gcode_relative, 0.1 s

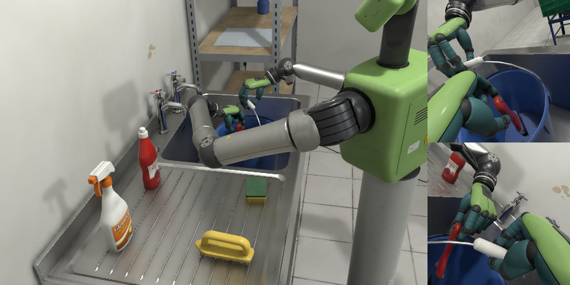R 632 30 999, 16 41 -90, 39 81 43, 2, tips 16 28 124, 21 45 123, 4 46 124, -13 49 122, -28 53 110. L 584 105 939, -13 -29 -95, -8 96 -28, 15, tips 16 -26 124, 16 -67 125, 6 -45 63, -10 -43 56, -22 -42 51. Camera -525 956 1763, 71 -47 -53, -59 -81 -7

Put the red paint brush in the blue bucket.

T1 G91 G1 X0.0 Y0.0 Z0.0 A0.0 B0.0 C0.0 S0.0
T2 G91 G1 X-1.0 Y-11.5 Z-18.2 A1.8 B0.4 C0.2 S0.0
